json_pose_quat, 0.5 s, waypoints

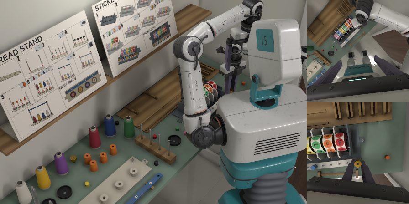R 505 -80 47, 0 0 -100, 35 -94 0, 26. L 304 -26 357, 0 0 -100, 0 -100 0, 128. Base. Camera -961 652 1382, 73 -17 -66, -25 -97 -2
{"right": {"position": [0.505, -0.080, 0.047], "rotation": [0.000, 0.984, 0.180, 0.000], "gripper": 0.026}, "left": {"position": [0.304, -0.026, 0.357], "rotation": [0.001, 1.000, 0.000, 0.000], "gripper": 0.128}, "base": [0.000, 0.000, 0.000]}

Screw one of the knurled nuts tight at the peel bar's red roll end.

{"right": {"position": [0.506, -0.080, 0.047], "rotation": [0.000, 0.944, -0.329, 0.000], "gripper": 0.000}}
